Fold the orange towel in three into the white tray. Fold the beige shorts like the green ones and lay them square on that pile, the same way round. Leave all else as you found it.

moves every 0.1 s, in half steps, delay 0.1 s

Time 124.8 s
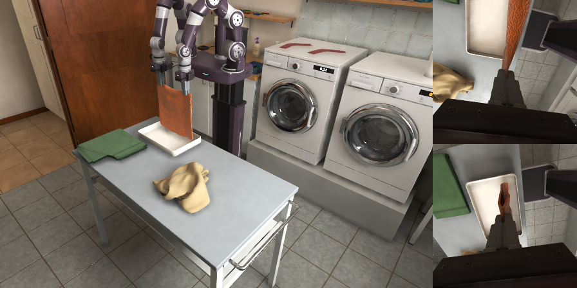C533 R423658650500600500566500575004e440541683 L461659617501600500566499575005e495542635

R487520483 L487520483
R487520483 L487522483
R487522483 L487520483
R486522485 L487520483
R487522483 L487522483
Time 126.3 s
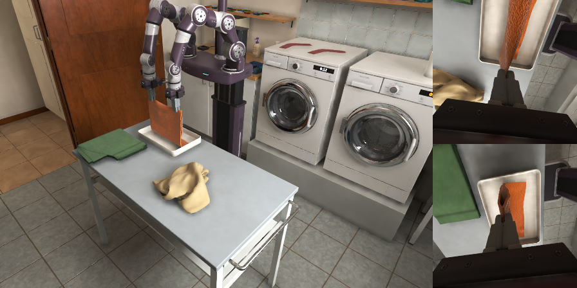C533 R411677636500600500566500575004e428558666 L449677603501600500566499575005e479558622

R486522485 L486520485
R488520486 L486520485
R490516488 L490516488
R493512493 L493512491
hold
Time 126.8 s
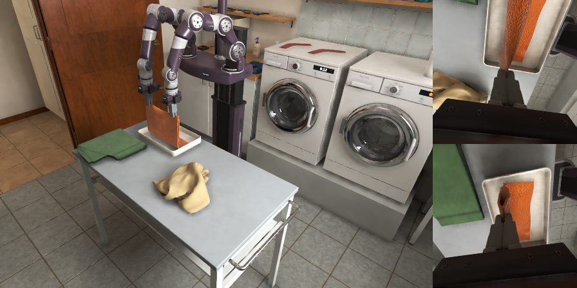C533 R407682632500600500566500575004e425564662 L446683599501600500566500575005e475565618

hold
hold
L502498502
hold
hold
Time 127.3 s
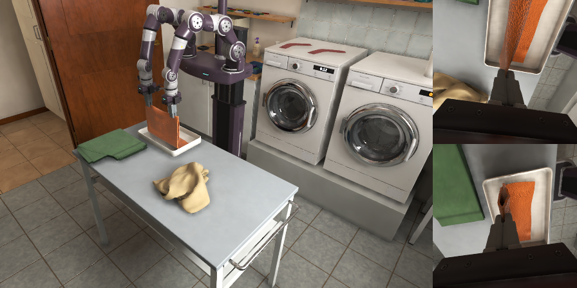C533 R407683632500600500566500575004e425565662 L445683599500600500566500575005e475565618

hold
hold
hold
hold
hold
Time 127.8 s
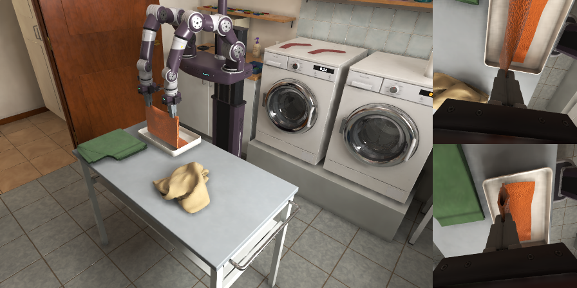C533 R407683632500600500566500575004e425565662 L445683599500600500566500575005e475565618

hold
hold
hold
hold
hold
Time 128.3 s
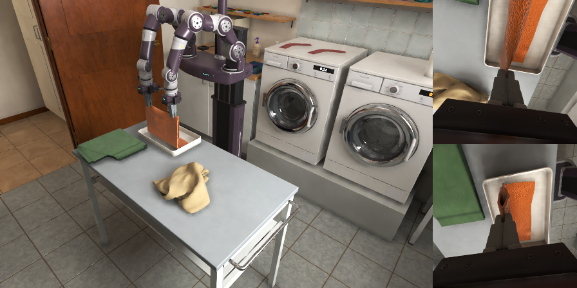C533 R407683632500600500566500575004e425565662 L445683599500600500566500575005e475565618

hold
hold
hold
hold
hold
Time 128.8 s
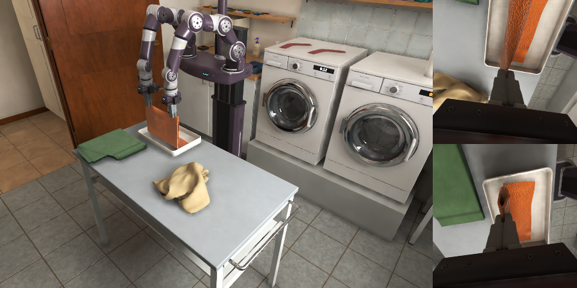C533 R407683632500600500566500575004e425565662 L445683599500600500566500575005e475565618

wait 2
R498502498 L498500498
R495504493 L495504495
R492508490 L492508490
R490510488 L490510488
R490512486 L490512486
R490512488 L490512486500498502500
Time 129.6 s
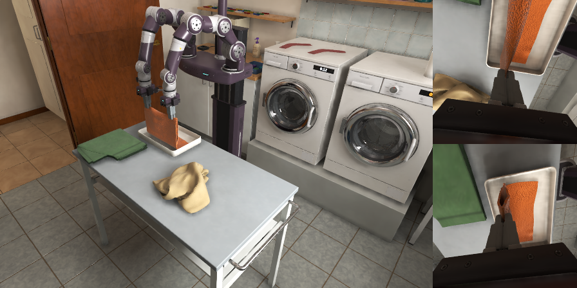C533 R405685630500600500566500575004e424567660 L444685597501600500566500575005e474568617

R490512488 L490514486
R490514488 L488514488
R490514486 L488514488
R490514488 L490512488
R490514488 L490512488
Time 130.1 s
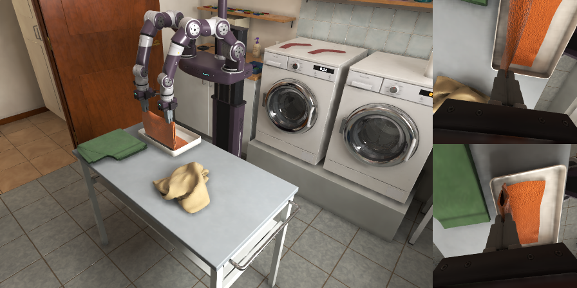C533 R402689626500600500566500575004e422572658 L440689593500600500566500575005e471573614

R490514488 L492514488
R497516495 L497518495
R502518502 L502520502
R508520510 L507520507
R510518512 L508518510
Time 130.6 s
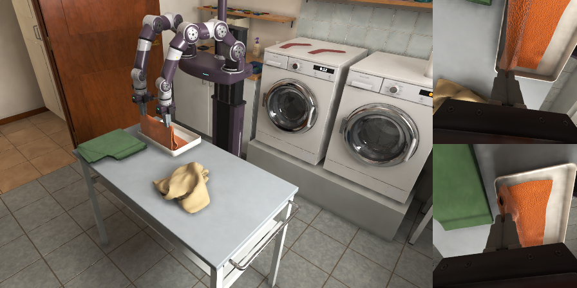C533 R400693624500600500566500575004e420577656 L438694591500600500566500575005e470577612

R512516512498500502500 L512516514498500502500
R514514515 L513514517
R513512517498500502500 L513512517497500504500
R513512517495500503500 L514512515497500504500
R514512515 L514512515495500503500
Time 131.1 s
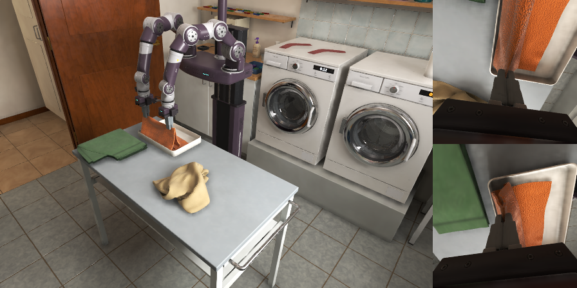C533 R403698627499600499566501575004e420579655 L441698594499600499566502575005e469579613

R513512517497498504500 L512512514
R511512516497500504500 L512512514495500503500
R513514517495500503500 L514512515495500503500
R512514514495500503500 L514512515495500503500
R512512514495500503500 L513514517495500503500
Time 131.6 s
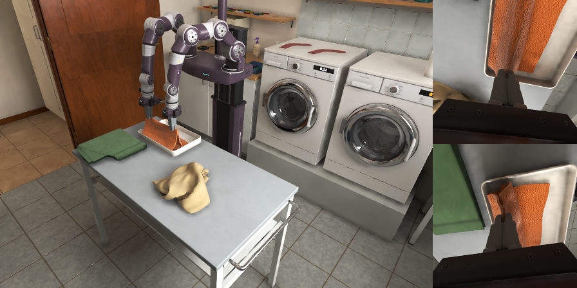C533 R406702631496600496566506575004e422580656 L444702597496600495566506575005e469580615

R512512514495500505500 L513514517495500505500
R514512515495500505500 L512512514495500505500
R514512515495500503500 L512512514495500505500
R514512515495500503500 L512514514495500505500
R512514512493500505500 L512514514495500505500
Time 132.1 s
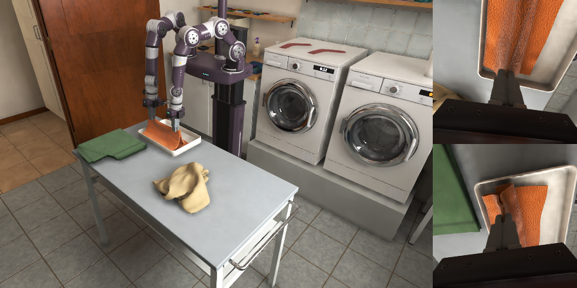C533 R409706634493599492566511575004e424583658 L447706601493599492566511575005e471583618

R512514514 L512514514495500503500
R512514514495500503500 L512514512495500503500
R512514514495500505500 L510514512495500505500
R512516512495500505500 L510514512495500505500
R512514512493500505500 L512514514495500505500
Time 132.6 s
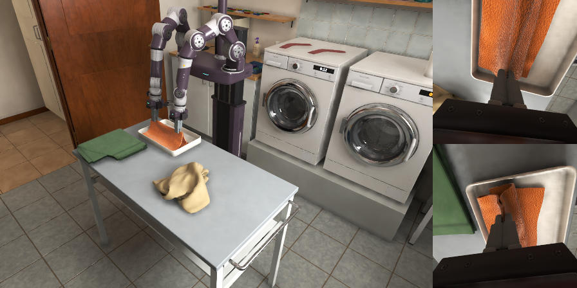C533 R412710638489599488565516574004e430588666 L450710604489599488565516574005e478588623

R510514512493500505500 L512516512493500505500
R510514514495500505500 L510516512493500505500
R508512512 L508510510e516516513
R507508507498500502500e505508505 L505506507497500504500e503506505
R504504503498500502500e499502496 L503504505e498502502
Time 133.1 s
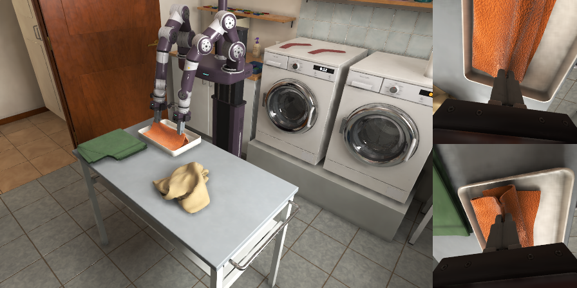C533 R414714640486598484565521573004e435594674 L453714607486598484565522573005e485594629

Le500500500
hold
L502498500
hold
hold
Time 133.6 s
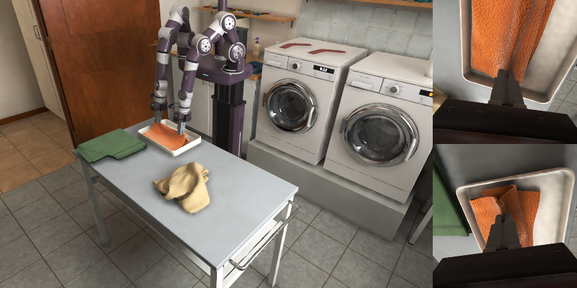C533 R415715641485597483564522573004e435594673 L453715607485597483564522573005e485595629

hold
R504500503500500498500 L502500502502500498500
R505500505503500496500 L505500505505500497500
R507504509507500495500 L507504507505500495500
R508506512509500493500 L508506510507500493500
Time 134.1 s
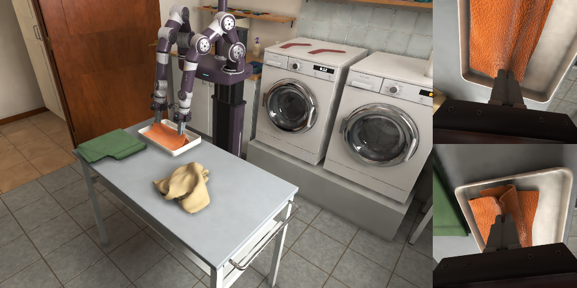C533 R415715641487598485565520573004e434594671 L453715608487598485565520574005e482594628

R510508512510500492500e487496480 L510508512510500492500e465496478
R512510514510500492500e495502495 L514510515512500492500e465498478
R517514517510500492500e498508502 L515512517510500492500e471502481
R519514518508500491500 L515512519507500493500
R517514519507500493500 L515514519507500495500
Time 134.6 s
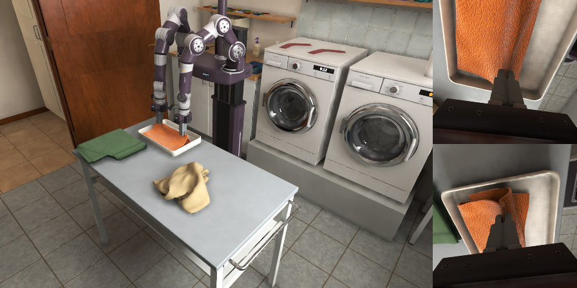C533 R418718644493599492566510574004e432595668 L456718610494600493566510575005e476593624

R513514517505500495500 L515514517507500495500
R513514517505500497500 L515514517
R515514517505500497500 L515514517505500497500
R515514517505500497500 L513514517505500497500
R514514515 L514514515
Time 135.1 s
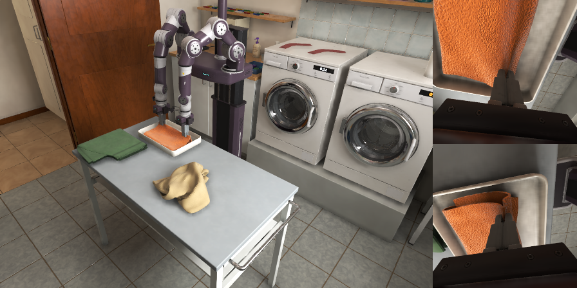C533 R421722648498600497566504575004e431597665 L459722615497600497566504575005e472596622

R514514515503500496500 L514514515502500498500
R513514517 L513514517502500498500
R513514517502500498500 L515514517502500498500
R512514514502500498500 L514514515502500498500
R510510512 L510512512
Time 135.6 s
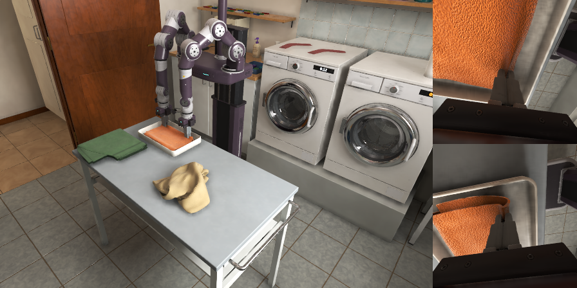C533 R425726652500600499566501575004e431600664 L462726618499600499566501575005e471600623

R507506509 L508508510
R503502505
Re490500478
Re490498476
Re492498478
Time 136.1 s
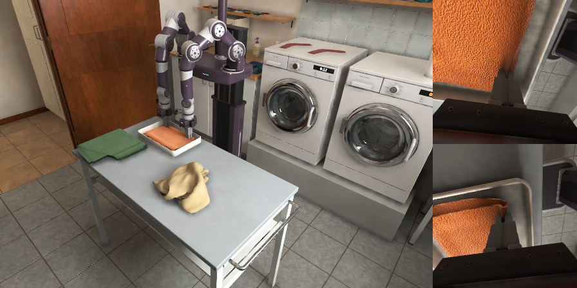C533 R426728653500600500566500575004e431602664 L464728620500600500566500575005e472601624

hold
hold
R502500500500500500522 L504500503500500500522
hold
R502498500
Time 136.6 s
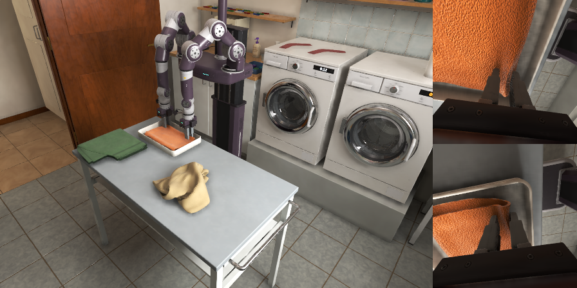C533 R426728653500600500566500575026e431602663 L464728620500600500566500575027e472602624

hold
R502498502
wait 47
R502488502 L502488502
R504476503 L504476503
R504468503 L504466503
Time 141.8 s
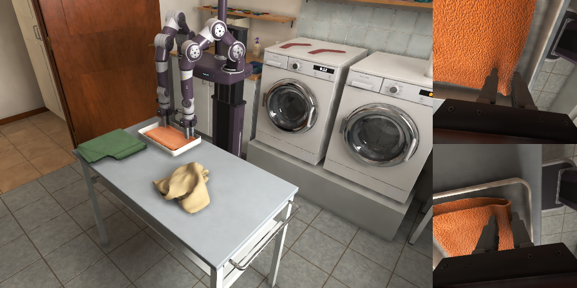C533 R426727653500600500566500575026e431601663 L464727620500600500566500575027e472601624

R502464502500500500506 L504464503500500500506
R500458500 L498458500
R497454495500500500514 L495454495500500500510
R490448488 L490446488
R483442483500500500508 L487442483500500498507
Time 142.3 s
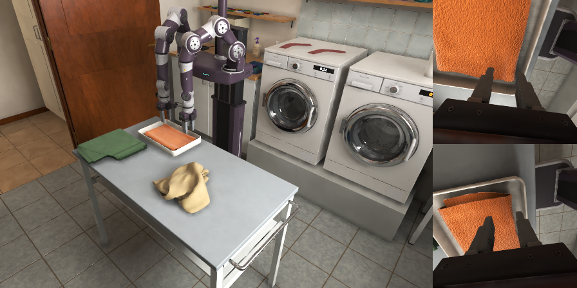C533 R426716653500600500566500575040e432592665 L463716619499600500566500575041e472591624

R479438478 L481438478
R476436475502500500507 L478438474500500500508
R477444478 L480444476
R479452482 L483452479
R480458484500500500507 L485458481500500498507
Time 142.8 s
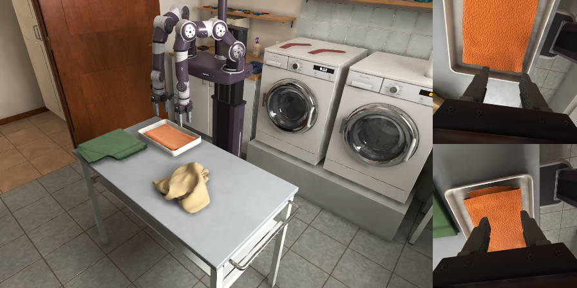C533 R420701647500600500566500575055e431579668 L458701613499600500566500575056e467575618

R484464487 L489466484
R486472489 L492474486
R485474491 L492476488
R485472491 L490476488
R482466489500500500508 L485468483502500500507
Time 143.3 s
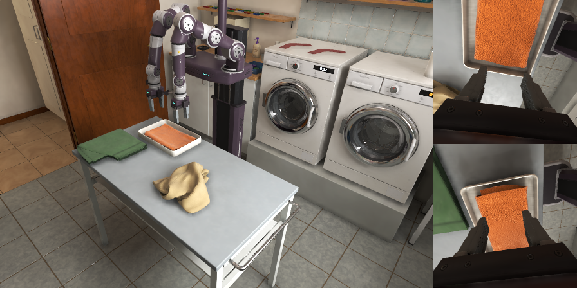C533 R415693644500600500566500575062e430573670 L455693609500600499566501575063e465567616

R469454480 L478454474
R469454480 L478454474
R481472491 L486472485
R496492499
hold
